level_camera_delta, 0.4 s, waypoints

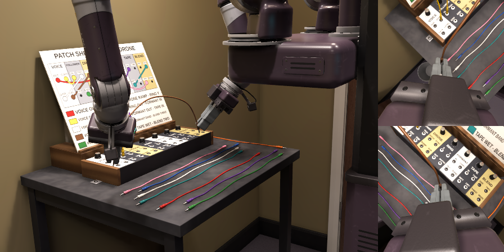R 30 306 1270, -64 77 -5, -27 -16 95, 6. L -184 303 972, -13 79 60, 99 17 -1, 6. Base. Camera 409, -1 24 97, 100 3 0

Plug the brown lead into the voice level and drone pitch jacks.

R483501483489528516494 L499501506518475495494 B500500500
